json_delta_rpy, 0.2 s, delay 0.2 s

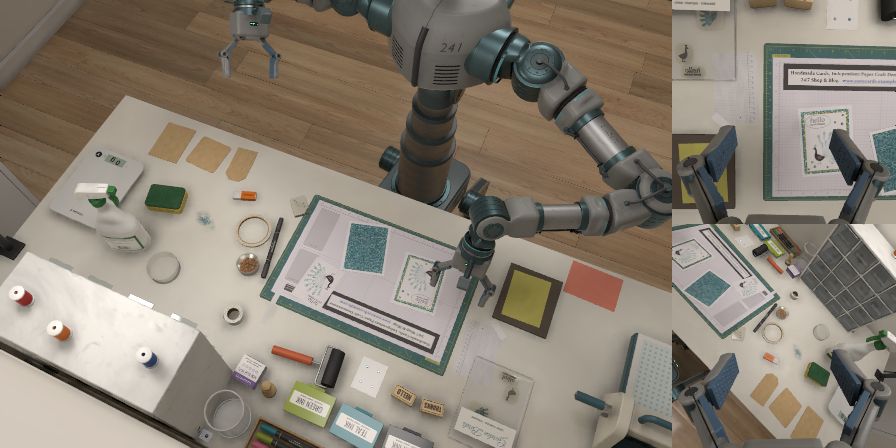R 380 -270 356, 63 41 -66, 75 -52 41, 96. L 467 325 124, 38 5 -93, 16 -99 1, 96. Base. Camera 966 410 1298, -37 -30 -88, -57 82 -4

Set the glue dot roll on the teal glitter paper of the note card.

{"right": {"position": {"x": 0.1, "y": -0.9, "z": -0.4}}, "left": {"position": {"x": 0.3, "y": -0.1, "z": 0.2}}, "base": {"forward": 41.0, "left": -18.3, "turn_left": -1.8}}
